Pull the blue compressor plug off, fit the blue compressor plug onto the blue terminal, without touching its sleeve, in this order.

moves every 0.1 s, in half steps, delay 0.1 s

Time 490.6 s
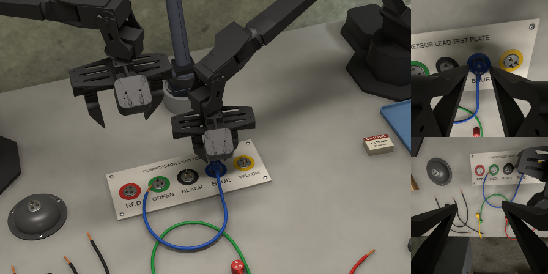C544 R462687454498600501596502529066 L497736478503600502600497498031

L499514493
L501514494499500502469
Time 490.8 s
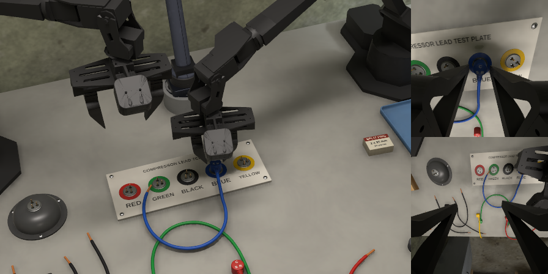C544 R462687454498600501596502529066 L497737478502600501600498498031

L500498491
L497484492496498505500
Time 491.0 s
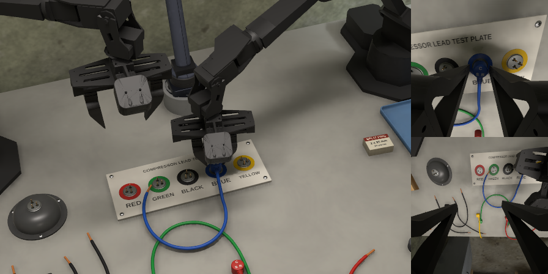C544 R462687454498600501596502529066 L497739478502600501600498497024

L494480493
hold
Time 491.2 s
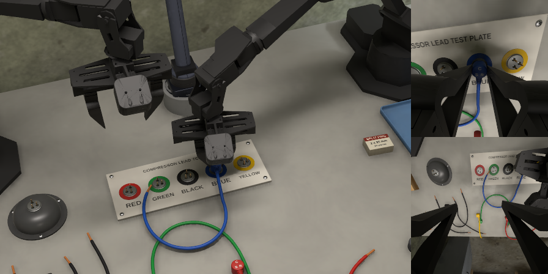C544 R462687454498600501596502529066 L497739478502600502600498498021

L493472490
L491464490494500508500
L490458489
L490454489
L490452489
L490452489492500509500
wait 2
L491464492495500507500
L492474494496500505510
L493478495
hold
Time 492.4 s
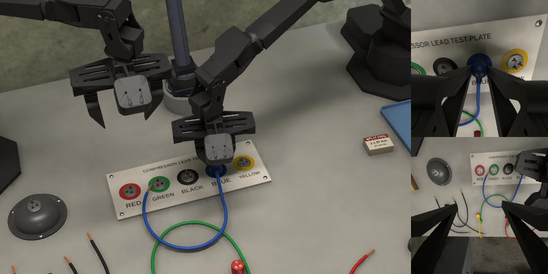C544 R462687454498600501596502529066 L497739478502600502600498498023

hold
L493474495496500505535
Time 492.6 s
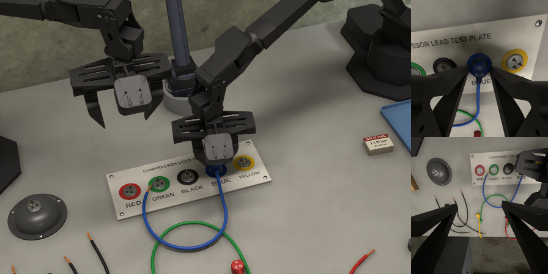C544 R462687454498600501596502529066 L497739478502600502600498498031

L492456492
L494434493495500507500
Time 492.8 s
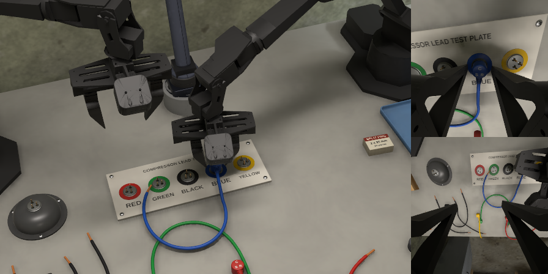C544 R462687454498600501596502529066 L497739478502600502600498498040

L501412498
L511398505492498508500
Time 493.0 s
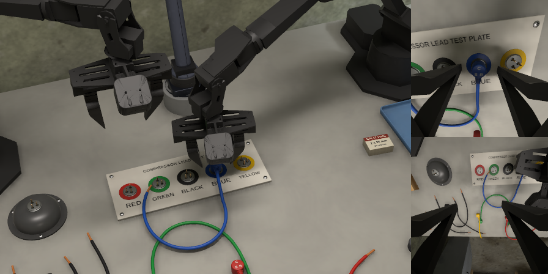C544 R462687454498600501596502529066 L497738478503600502600497498058

L521394511
L533406519
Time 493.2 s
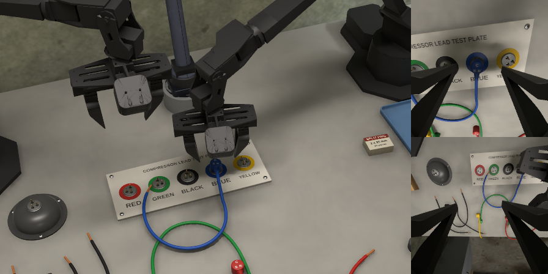C544 R462687454498600501596502529066 L498733478503600502600497498066

L532426521495500507500
L528442517
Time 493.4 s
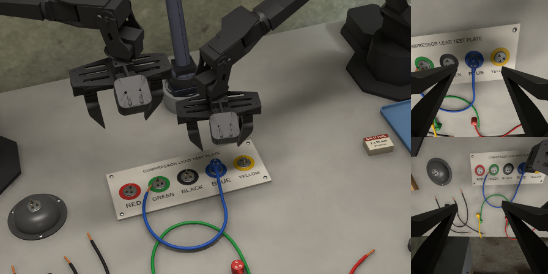C544 R462687454498600501596502529066 L500727480502600501600498498066

L517456510495500507500
L507464503
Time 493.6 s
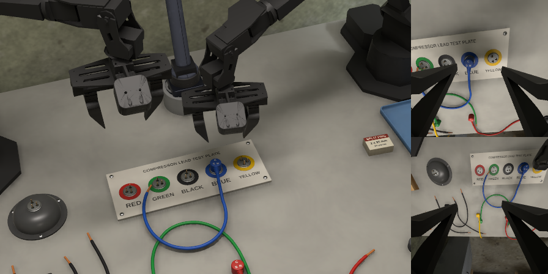C544 R462687454498600501596502529066 L503725482502600501600498498066

hold
hold
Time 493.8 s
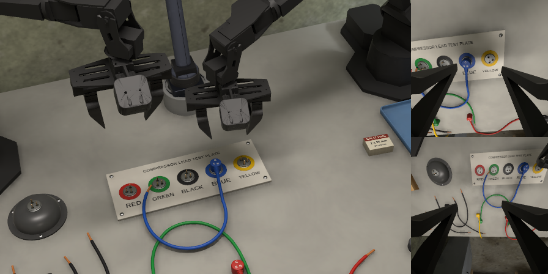C544 R462687454498600501596502529066 L504724483502600501600498498066

hold
hold
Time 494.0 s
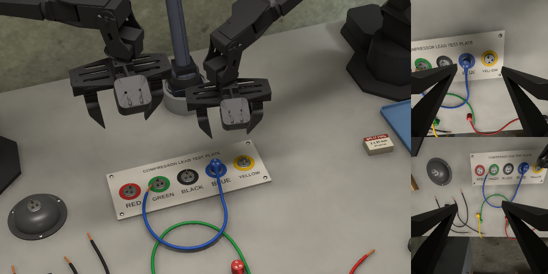C544 R462687454498600501596502529066 L504724483502600501600498498066

hold
hold
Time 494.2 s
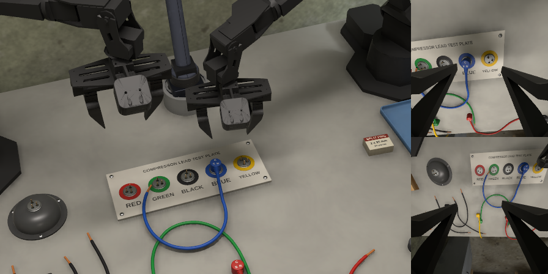C544 R462687454498600501596502529066 L504724483502600501600498498066

hold
hold
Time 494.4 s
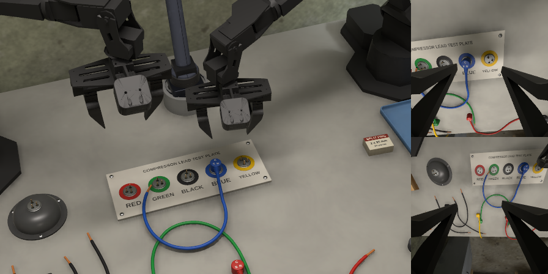C544 R462687454498600501596502529066 L504724483502600501600498498066

hold
hold
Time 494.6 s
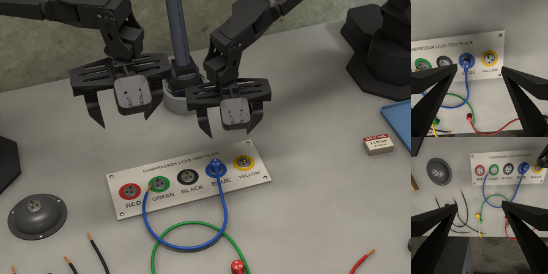C544 R462687454498600501596502529066 L504724483502600501600498498066

done
